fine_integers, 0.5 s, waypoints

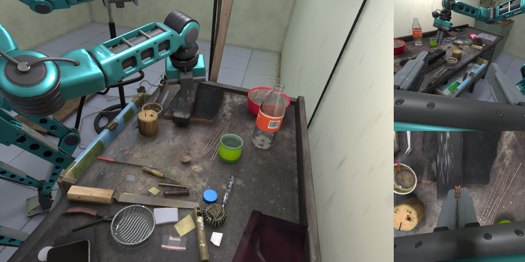R 532 -352 103, 24 20 -95, 90 -42 13, 7. L 491 113 247, -15 -99 -7, -99 16 -7, 94. Camera 241 -877 466, 41 66 -63, 87 -48 7
53169,-35184,10347,-25662,-16677,-4875,700,49149,11322,24713,11020,-13812,11153,9400

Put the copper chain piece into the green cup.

56396,-48738,11039,-28170,-18276,-2140,26,49152,11322,24705,11022,-13812,11153,9400
